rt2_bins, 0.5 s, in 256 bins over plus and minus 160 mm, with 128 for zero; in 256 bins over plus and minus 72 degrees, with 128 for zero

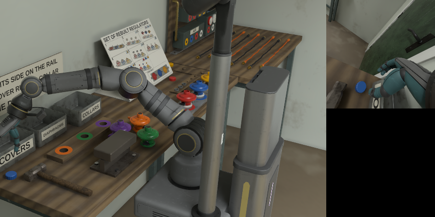R 546 328 95, 0 -1 -100, 42 91 -1, 47, tips 12 9 104, 20 69 106, 6 69 105. Base. Camera -408 1259 850, 38 -82 -42, -90 -43 4

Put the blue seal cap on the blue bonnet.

0 128 128 103 128 128 131 105 128 128 128 128 128 128 128 128 128 128 128 128
